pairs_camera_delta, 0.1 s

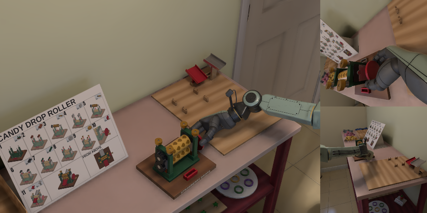R 132 130 1811, -59 69 -42, -55 4 83, 62, tips 20 15 149, 31 95 149, 9 98 150, -13 51 67. Base. Camera 1358, 0 -75 -66

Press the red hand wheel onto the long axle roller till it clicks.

position x=+2 y=-4 z=+1 rotation rx=-0.5 ry=+0.0 rz=+0.7 grip=-15 thumb thumb_x=+3 thumb_y=+41 thumb_z=-10 index index_x=-2 index_y=-17 index_z=-2 middle middle_x=-1 middle_y=-20 middle_z=-5 ring ring_x=+0 ring_y=+0 ring_z=+1 | base forward=+0 left=+0 turn_left=-0.1
